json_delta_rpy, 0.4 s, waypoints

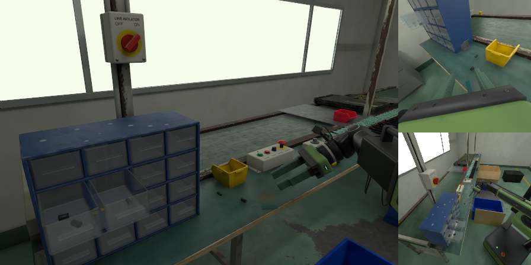R 272 -626 102, 83 12 -55, 15 -99 0, 57. Camera 401 88 493, 16 -93 -33, -99 -17 0

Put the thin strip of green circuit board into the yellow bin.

{"arm": {"position": {"x": -0.4, "y": 0.0, "z": -61.7}, "rotation": {"roll": 0.2, "pitch": -1.1, "yaw": 0.0}}}
